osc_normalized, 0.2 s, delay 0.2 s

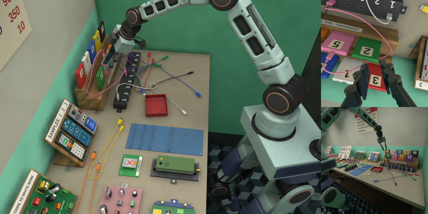R 575 -447 230, 48 -20 -85, -10 96 -28, 24. Base. Camera 547 647 1044, -13 -69 -71, -98 18 0

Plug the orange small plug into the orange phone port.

[0.059, 0.309, -0.129, -0.222, 0.260, 0.328, 0.60, 0.000, 0.000, 0.000]
